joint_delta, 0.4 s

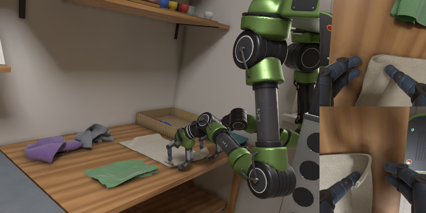R joints -47 -24 131 -37 -69 -133, 347 -55 33, 22 1 -97, -97 -4 -22, 40, tips 0 -29 146, 12 28 147, -12 28 147. L joints -25 -30 134 -30 -60 -141, 369 151 33, 23 0 -97, 96 15 23, 41, tips 0 29 146, 12 -28 147, -12 -28 146. Torso joints 588. Base. Camera -286 1082 533, 63 -74 -23, -74 -66 13

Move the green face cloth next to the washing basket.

R551570536581395389499t500500500i500500500m500500500 L538570543575364394499t500499500i500499500m500499500 B500500500
